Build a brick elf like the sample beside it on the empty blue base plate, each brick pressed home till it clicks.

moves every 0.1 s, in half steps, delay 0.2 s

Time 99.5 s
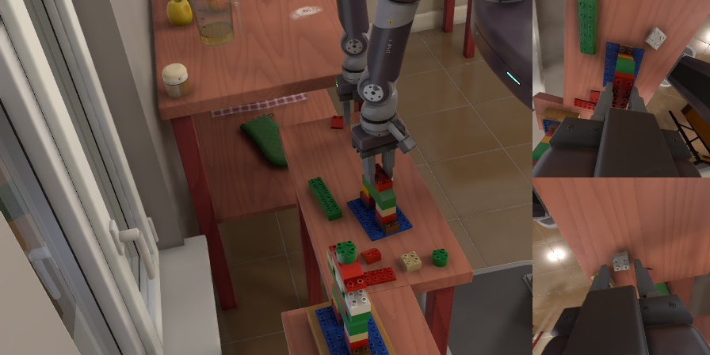C541 R529741572500600500401500490045e532614571 L531722497500600500594500533030e553599489

hold
hold
hold
L501498499500500500515
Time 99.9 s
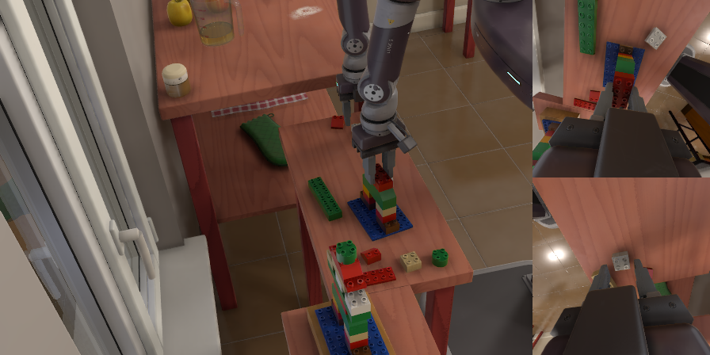C541 R529741572500600500401500490045e532614571 L531722497500600500594500533030e553599489

hold
hold
hold
L503490497
L503476497
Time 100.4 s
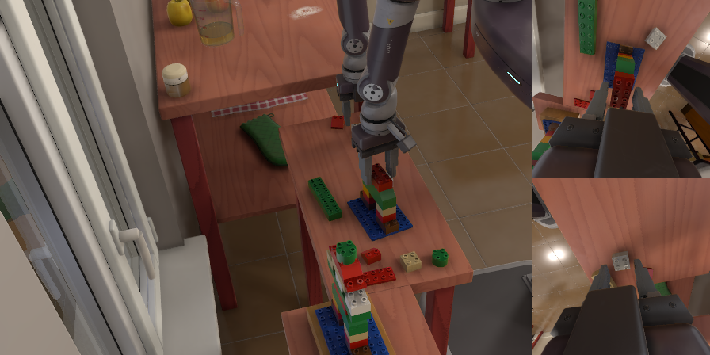C541 R529741572500600500401500490045e532614571 L531722497500600500594500533045e553599489

L490456504
L471436516
L449448527
L426484538
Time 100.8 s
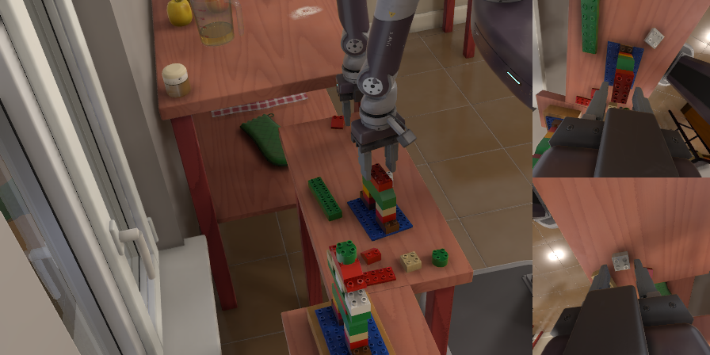C541 R529741572500600500401500490045e532614571 L530717497500600500594500533045e554595488

L417526540500502500500
L423558537
L438578530
L449588525
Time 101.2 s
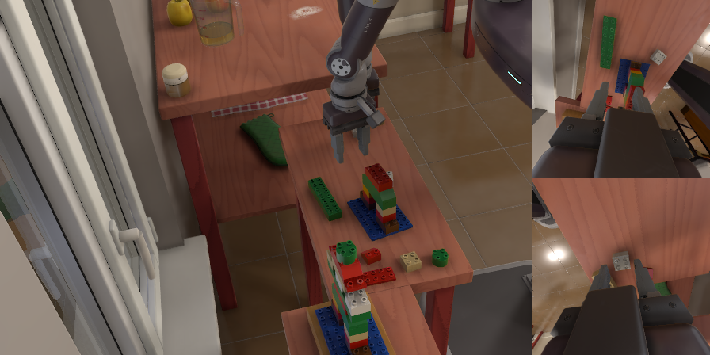C541 R529741572500600500401500490045e532614571 L513715506501600500595499532045e549603492

L465586518
L480576510
L488560505
L496540501
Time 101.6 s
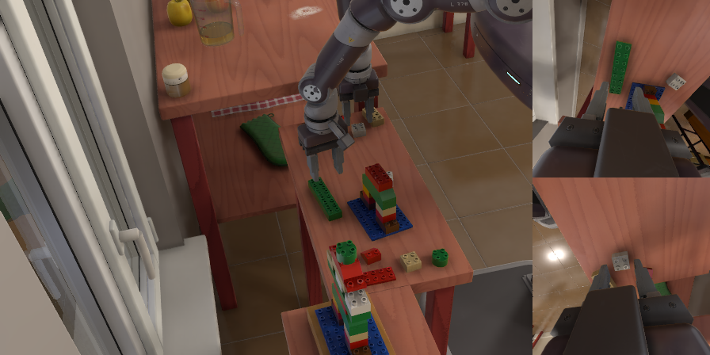C541 R529741572500600500401500490045e532614571 L503732511501600500595499532045e545625494

L501522499
hold
hold
hold
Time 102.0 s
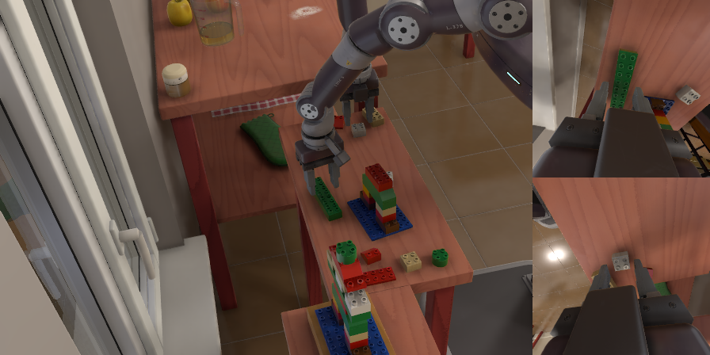C541 R529741572500600500401500490045e532614571 L502740511500600500595500532045e545631494

L501510499
L503520497
L503524497
L501524499
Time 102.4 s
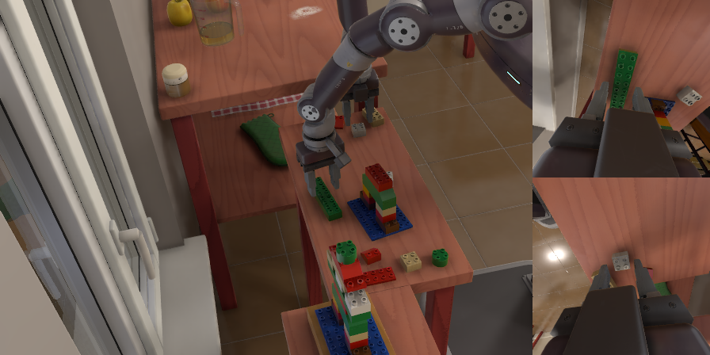C541 R529741572500600500401500490045e532614571 L502741511500600500595500532045e545632494

L501518499
L501512499
L501506499
hold
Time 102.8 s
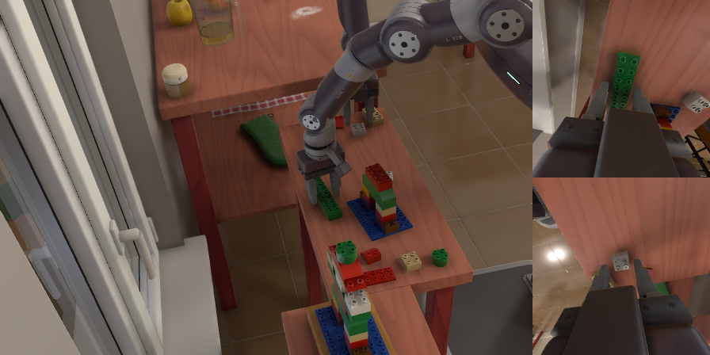C541 R529741572500600500401500490045e532614571 L502747511500600500595500532045e546638494

hold
L501500499500500500460
L501498499500500500460
L504498499500500500460
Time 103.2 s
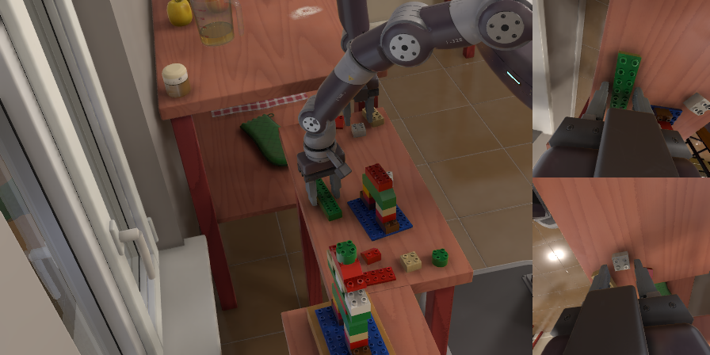C541 R529741572500600500401500490045e532614571 L502748511500600500595500532040e546639494

hold
L503490497
L503476497
L509452495
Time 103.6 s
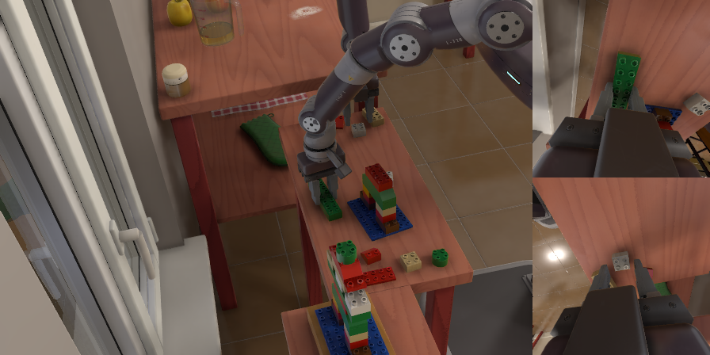C541 R529741572500600500401500490045e532614571 L502747511500600500595500532030e546638494

L520426490
L533410483500500500500
L541404479
L546404477
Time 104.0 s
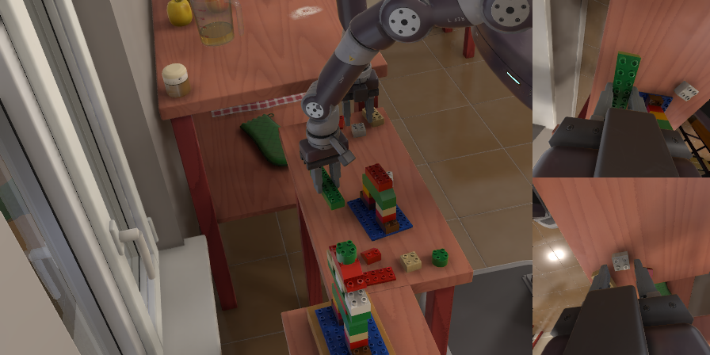C541 R529741572500600500401500490045e532614571 L505733509499600500595501532030e546621494

L554408473
L562424468499498499500
L575446461
L577472460
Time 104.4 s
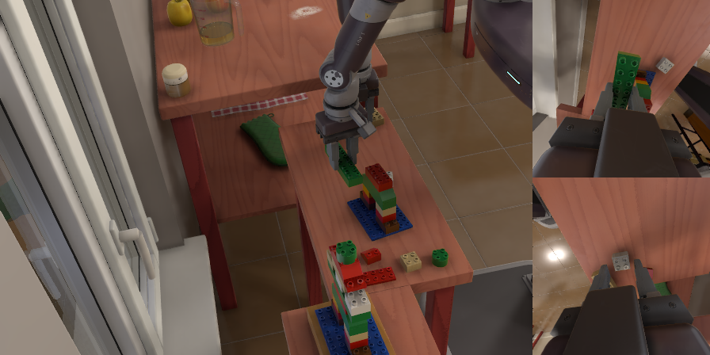C541 R529741572500600500401500490045e532614571 L516715504499600500594501533030e552598491

L568496465
L548512475
L525518488
L509514495
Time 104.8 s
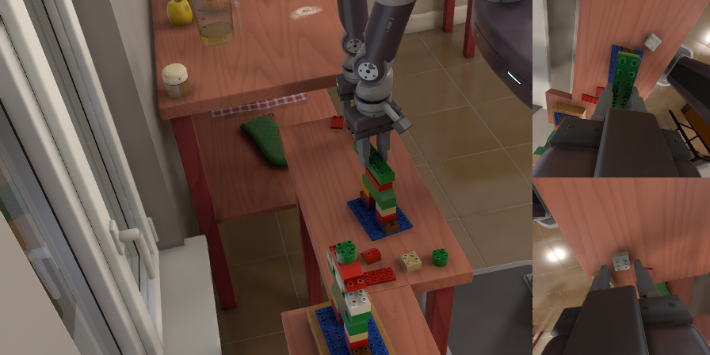C541 R529741572500600500401500490045e532614571 L530713497499600500594501533030e556591488

hold
hold
hold
L503502500
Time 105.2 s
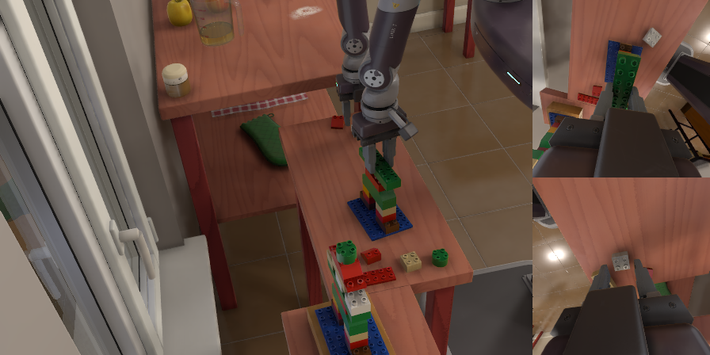C541 R529741572500600500401500490045e532614571 L531715497499600500594501533030e556592488

L500506500
L500508500
L501508499
L503510497
L503512497
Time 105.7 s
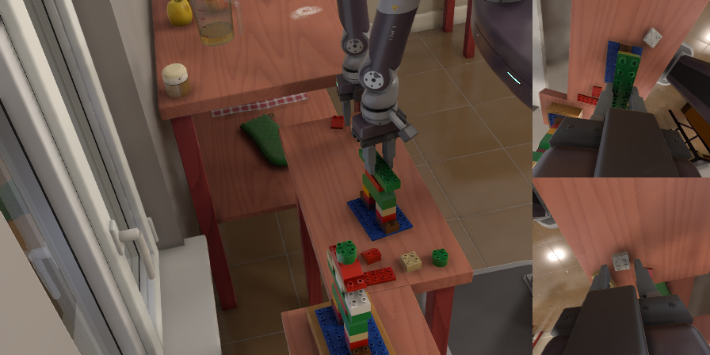C541 R529741572500600500401500490045e532614571 L531716497500600500594501533030e555594488

L503516497
L503520497
L503520497
L503524497
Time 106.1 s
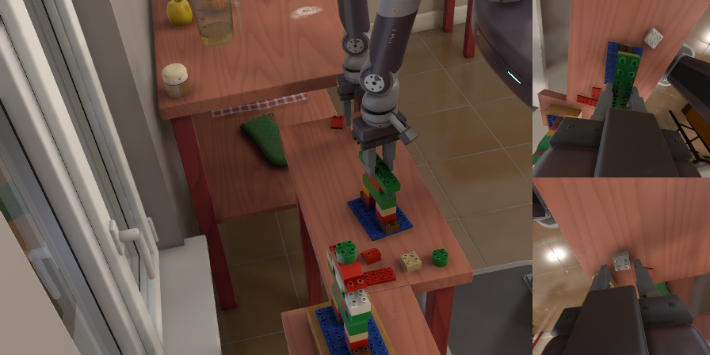C541 R529741572500600500401500490045e532614571 L531717497499600500594501533030e555595488

hold
L503522497
L503512497
L503500497
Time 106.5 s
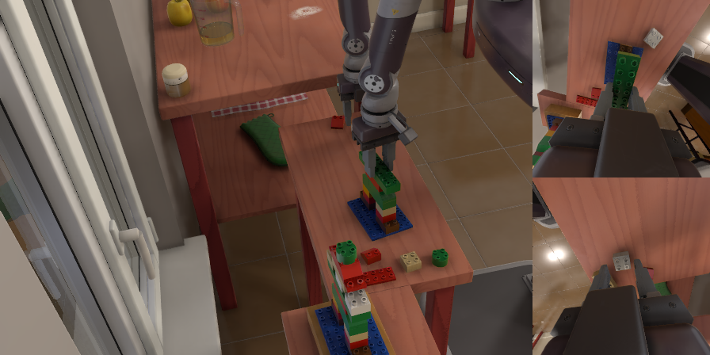C541 R529741572500600500401500490045e532614571 L531717497499600500594501533030e554595488

L503498497
hold
hold
hold
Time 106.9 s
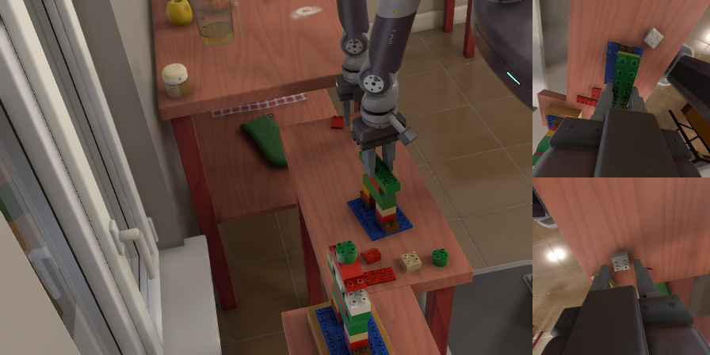C541 R529741572500600500401500490045e532614571 L531717497500600500594500533030e555595488

hold
hold
L501498499500498500515
hold
